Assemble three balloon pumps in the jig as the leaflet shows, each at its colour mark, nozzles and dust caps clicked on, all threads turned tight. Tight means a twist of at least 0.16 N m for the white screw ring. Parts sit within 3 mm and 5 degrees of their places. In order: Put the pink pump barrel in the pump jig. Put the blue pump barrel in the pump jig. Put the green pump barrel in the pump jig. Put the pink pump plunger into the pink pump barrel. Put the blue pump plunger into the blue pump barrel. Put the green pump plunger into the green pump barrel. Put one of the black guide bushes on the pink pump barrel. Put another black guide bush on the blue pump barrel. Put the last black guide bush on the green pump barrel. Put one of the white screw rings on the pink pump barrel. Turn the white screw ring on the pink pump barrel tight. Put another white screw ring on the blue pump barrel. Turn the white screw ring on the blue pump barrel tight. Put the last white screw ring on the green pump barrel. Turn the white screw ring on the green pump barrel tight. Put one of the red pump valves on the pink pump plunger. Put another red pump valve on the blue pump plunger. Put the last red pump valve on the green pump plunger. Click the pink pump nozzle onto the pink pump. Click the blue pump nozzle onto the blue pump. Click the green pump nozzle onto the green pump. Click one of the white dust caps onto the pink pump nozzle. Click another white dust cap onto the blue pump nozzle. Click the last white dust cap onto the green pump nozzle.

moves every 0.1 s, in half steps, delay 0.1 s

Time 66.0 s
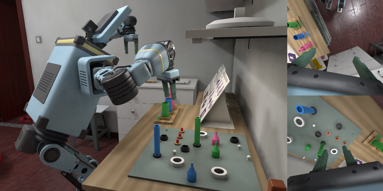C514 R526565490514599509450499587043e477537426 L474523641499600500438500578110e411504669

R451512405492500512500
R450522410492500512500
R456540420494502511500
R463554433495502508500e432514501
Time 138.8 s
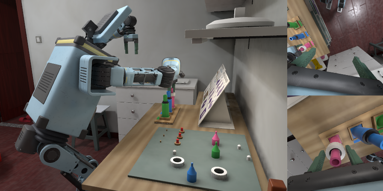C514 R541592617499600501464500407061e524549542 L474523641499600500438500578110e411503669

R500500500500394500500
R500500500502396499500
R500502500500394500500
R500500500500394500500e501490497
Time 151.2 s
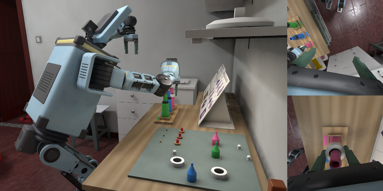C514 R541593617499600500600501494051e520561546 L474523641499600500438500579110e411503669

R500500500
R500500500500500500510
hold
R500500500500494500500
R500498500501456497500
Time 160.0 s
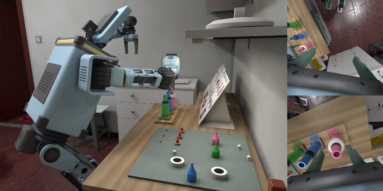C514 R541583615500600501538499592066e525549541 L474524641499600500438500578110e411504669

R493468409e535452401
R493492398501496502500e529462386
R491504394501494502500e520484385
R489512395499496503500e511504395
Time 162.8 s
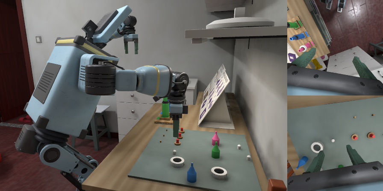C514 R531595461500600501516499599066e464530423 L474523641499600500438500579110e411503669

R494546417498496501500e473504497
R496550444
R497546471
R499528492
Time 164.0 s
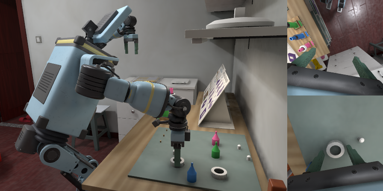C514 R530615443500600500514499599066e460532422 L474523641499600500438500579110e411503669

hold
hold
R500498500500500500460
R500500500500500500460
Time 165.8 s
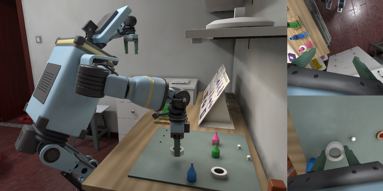C514 R530605448501600500514499599051e459531422 L474523641499600500438500578110e411504669

R507456596e540498504
R507468602e555504509
R506472605e559510509
R506474605
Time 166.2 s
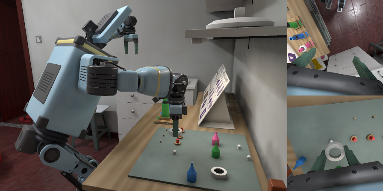C514 R531595469500600500514500599051e467531423 L474524641499600500438500578110e411504669

R507474607
R506476605
R506476605
R506476605
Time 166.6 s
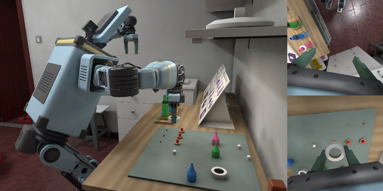C514 R531589491501600500514500599051e483533428 L474523641499600500438500578110e411503669

R506476605
R506476605
R506476605
R506476605
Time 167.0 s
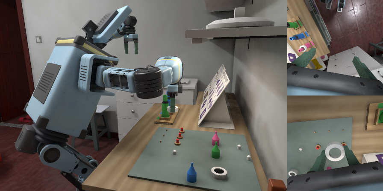C514 R532584514500600500514500599051e503537440 L474523641499600500438499578110e411503669

R506478605e581510587
R506480605e573506594
R505478607
R504482606
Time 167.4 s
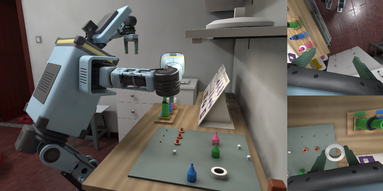C514 R533579537500600500514500599051e521540459 L474523641499600500438499578110e411504669

R504482606
R505484607
R505484607
R504488606e521488605
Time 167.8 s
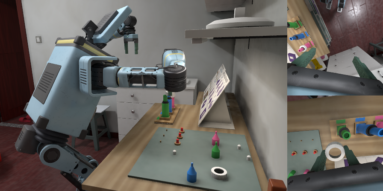C514 R533575561500600500514500599051e531541483 L474523641499600500438500578110e411504669

R502490606e513468600
R504494606e506472599
R504498599e500486594
R502512578
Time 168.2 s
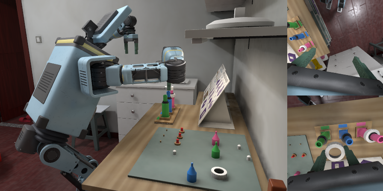C514 R534573584500600500514500599051e534536506 L474523641499600500438500579110e411503669

R502520551
R502516523
R500506506
hold
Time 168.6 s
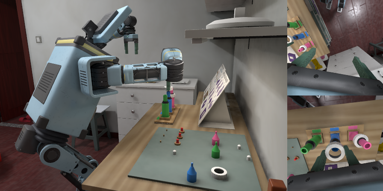C514 R534576593500600500514500599051e533537517 L474523641499600500438500578110e411503669

hold
R502516499
R502532499
R500542500
R500544500
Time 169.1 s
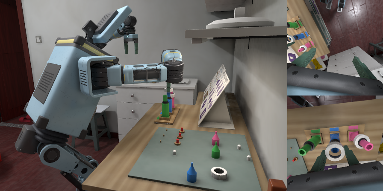C514 R534580593500600501514499599051e533539517 L474523641499600500438500579110e411503669

R500540500
R499530498
R500516500
R500506500
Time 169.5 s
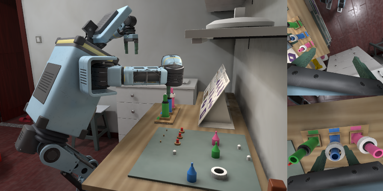C514 R534588593500600501514499599051e533543516 L474523641499600500438500578110e411503669

hold
hold
hold
R500504500
R500508500
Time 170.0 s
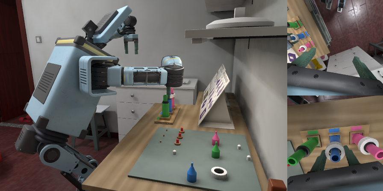C514 R534589593500600501514499599051e533543516 L474523641499600500438500578110e411503669

R500508500
R500504500
R500504500
R500504500
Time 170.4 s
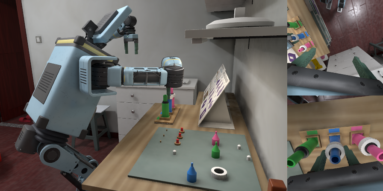C514 R534590593500600501514499599051e533544516 L474523641499600500438500578110e411503669

R500506500
R500506500
hold
hold
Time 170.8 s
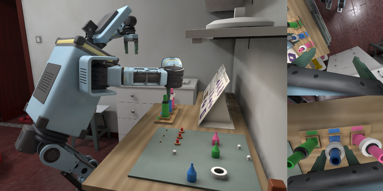C514 R534591593500600501514499599051e533545516 L474523641499600500438500578110e411503669

R500502500500542500500e500498500
R500502500500584500500
R500502500500600500500e500500500
R500502500500602500500
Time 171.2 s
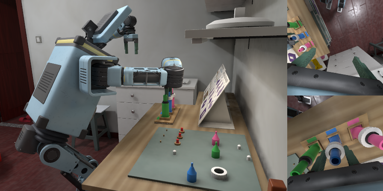C514 R534591593500600501551500586051e533545516 L474523641499600500438500579110e411503669

R500502500500602500500
R502504499500594500500e500502500
R502502499500560500500
hold
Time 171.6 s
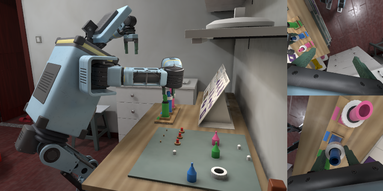C514 R534591593500600501595500532051e533545516 L474523641499600500438500578110e411503669

R500502500500504500500
hold
hold
R500502500500500500511
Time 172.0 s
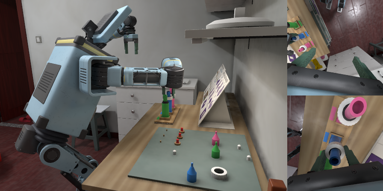C514 R534591593500600501596500528051e533545516 L474523641499600500438500578110e411503669

R500502500500492500500
R500502500500456500500
R500500500500416500500
R500500500500398500500e501492502
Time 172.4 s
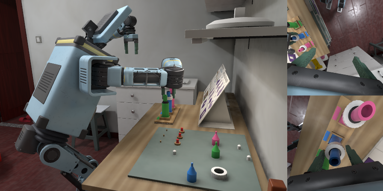C514 R534592593500600501588500548062e533545516 L474523641499600500438500578110e411503669

R501500502500396500500
R500498500500396500500
R500500500500396500500
R500500500500396500500e500496500
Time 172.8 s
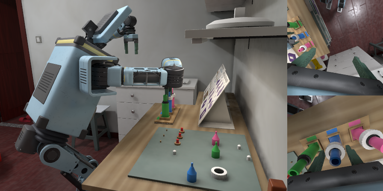C514 R534592593500600500528500596062e533544516 L474523641499600500438500578110e411504669

R500500500500396500500
R500500500500396500500
R500500500500396500500e500496496
R500500500500396500500
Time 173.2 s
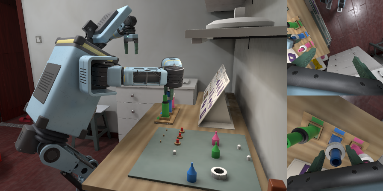C514 R534592593500600501453500588062e533544516 L474523641499600500438500579110e411503669

R500500500500396500500
R500500500500396500500
R500500500500396500500e501492502
R500500500500396500500
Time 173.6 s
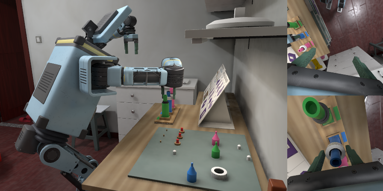C514 R534592593500600501404500529062e533544516 L474523641499600500438500578110e411503669

R500498500500396500500
R500500500500396500500
R500502500500396500500e500496500
R500502500500396500500
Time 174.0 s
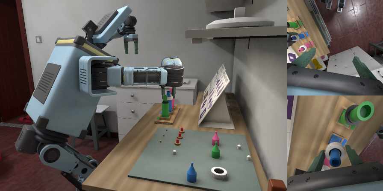C514 R534592593500600501412500453062e533543516 L474523641499600500438500578110e411504669

R500498500500396500500
R500500500500396500500
R500500500500396500500e500494500
R500500500500396500500
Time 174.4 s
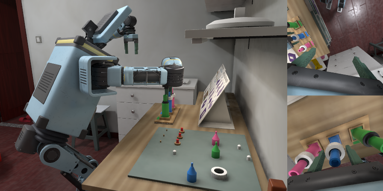C514 R534592593499600501470500405062e533543516 L474523641499600500438500579110e411503669

R500498500502396499500
R500500500502396499500
R500500500500396500500e500494500
R500502500500396500500
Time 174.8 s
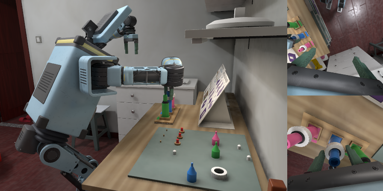C514 R534592593500600501546501411062e533543515 L474523641499600500438500578110e411503669

R501500502500396500500
R500500500500396500500
R500500500500402500500e500496496
R500500500500440500500
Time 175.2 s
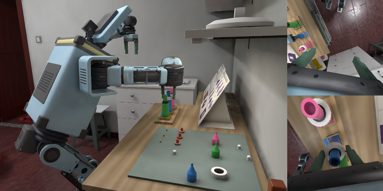C514 R534592593500600500595500469062e533542516 L474523641499600500438500578110e411503669

R500500500500478500500
hold
R500500500500500500460
R500500500500502500460
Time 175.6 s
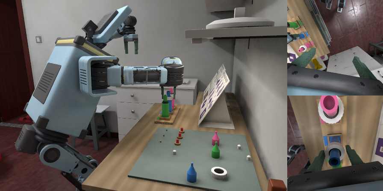C514 R534592593500600500599500487062e533542516 L474523641499600500438500578110e411503669

R500500500500502500460
R500500500500500500490
R500500500500508500490
R500500500500544500490
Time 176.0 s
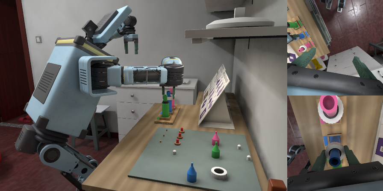C514 R534592593500600500599500486051e533542516 L474523641499600500438500578110e411503669

R500500500502582499500
R500500500500600500500e500500500
R500500500500604500500
R500500500500604500500
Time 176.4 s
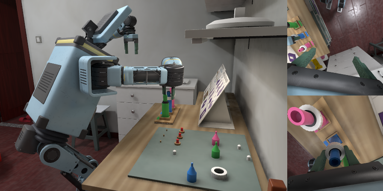C514 R534592593500600501574501432051e533542516 L474523641499600500438500579110e411503669

R500500500500604500500e500498500
R500500500500604500500
R500500500500604500500
R502500499500604500500e501500502
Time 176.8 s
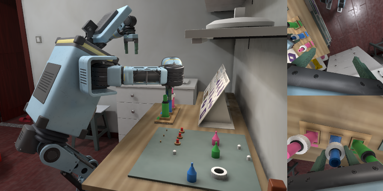C514 R534592593500600501505501400051e533542515 L474523641499600500438500579110e411503669

R502500499500604500500
R500500500500604500500
R500500500499604498500e500498504
R500500500498604501500
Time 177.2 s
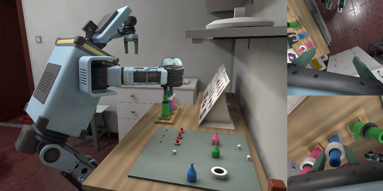C514 R534592593500600501433501426051e533543515 L474523641499600500438500578110e411504669

R502500499498606501500
R500500500500606500500
R500500500500604500500e500498500
R500500500500604500500
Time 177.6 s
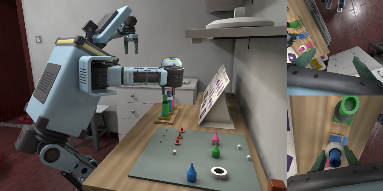C514 R534592593500600501400500495051e533544516 L474523641499600500438500579110e411503669

R500500500500604500500
R500500500500604500500e500500500
R500500500500604500500
R500500500500604500500
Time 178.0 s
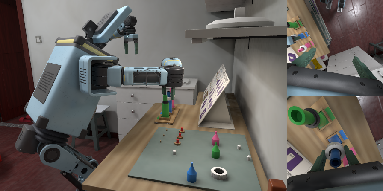C514 R534592593500600501426499567051e533544516 L474523641499600500438500579110e411503669

R500500500500604500500
R500500500500604500500e500500500
R500500500500604500500
R500500500500604500500
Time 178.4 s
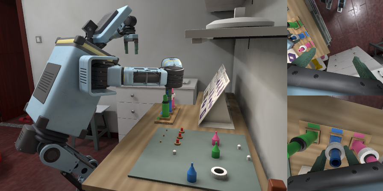C514 R534592593500600501494499600051e533545516 L474523641499600500438500578110e411503669

R500500500500604500500e500502500
R500500500500604500500
R500500500500604500500
R500500500500604500500e500500500
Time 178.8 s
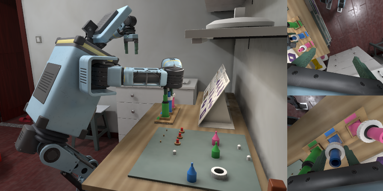C514 R534592593500600500566500575051e533545516 L474523641499600500438500578110e411503669

R500500500502598499500
R500500500502562499500
R500500500500522500500
hold
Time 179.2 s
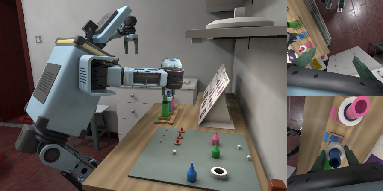C514 R534592593500600501596500528051e533546516 L474523641499600500438500579110e411503669

hold
R500500500500500500510
R500498500
hold
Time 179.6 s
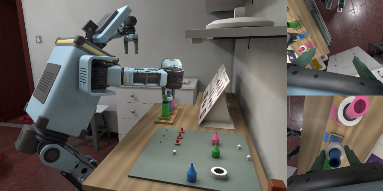C514 R534592593500600500596500528061e533546516 L474523641499600500438500579110e411503669

hold
R500500500500476500500
R500500500500434500500
R500500500500406500500e500496496
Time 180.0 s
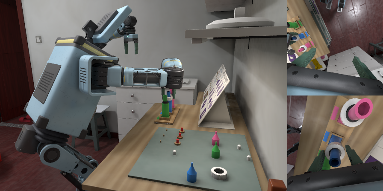C514 R534592593500600500591500541061e533546516 L474523641499600500438500578110e411503669

R500500500500398500500
R500500500500396500500
R500502500500396500500e501494502
R500500500500396500500
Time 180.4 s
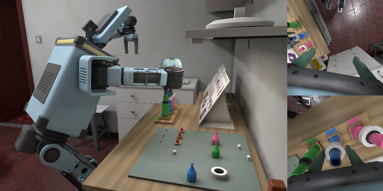C514 R534592593500600501538500593061e533545516 L474523641499600500438500578110e411503669

R500500500500396500500
R500500500500396500500e500496500
R500500500500396500500
R500500500500396500500
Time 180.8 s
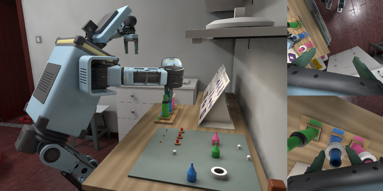C514 R534592593500600501461499592061e533544516 L474523641499600500438500579110e411503669

R500502500500396500500e501494502
R500500500500396500500
R500498500500396500500
R500500500500396500500
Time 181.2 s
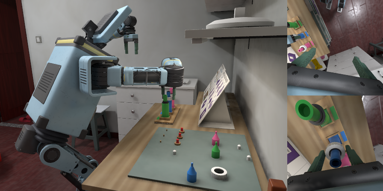C514 R534592593500600501408500538061e533543515 L474523641499600500438500578110e411503669

R500500500500396500500
R500500500500396500500e501492502
R500500500499396498500
R500500500499396498500
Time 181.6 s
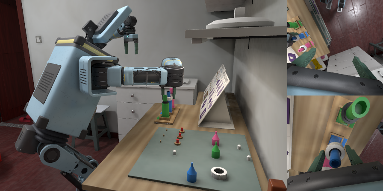C514 R534592593500600501407500462061e533543515 L474523641499600500438500578110e411504669

R500500500500396500500
R500500500500396500500e500496500
R500500500500396500500
R500500500500396500500
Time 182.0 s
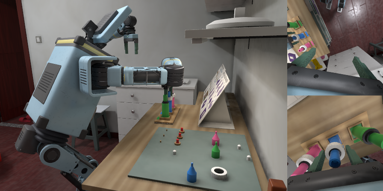C514 R534592593500600501461501408061e533543516 L474523641499600500438500579110e411503669

R500500500500396500500
R500500500500396500500e500494500
R500500500500396500500
R501500502500396500500
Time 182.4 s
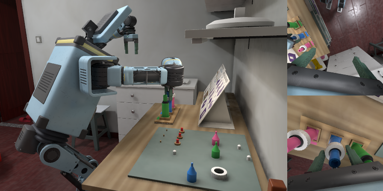C514 R534592593500600501537501407061e533543516 L474523641499600500438500579110e411503669

R500502500500396500500
R500500500500396500500e500496496
R500500500500396500500
R500498500500420500500
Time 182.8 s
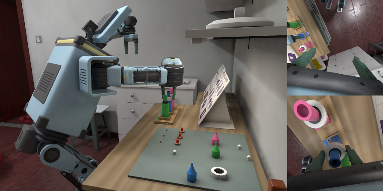C514 R534592593500600501592500460061e533542516 L474524641499600500438500578110e411503669

R500500500500460500500
hold
hold
R500500500500502500460
